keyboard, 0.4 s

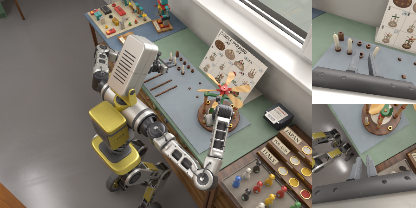R 229 1218 837, -7 94 34, 98 0 20, 13. L 48 1407 1455, 72 42 55, 60 0 -80, 23. Base. Camera 1508, -3 78 62, 100 4 0

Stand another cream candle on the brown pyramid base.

L> a5 f7 w51 q4
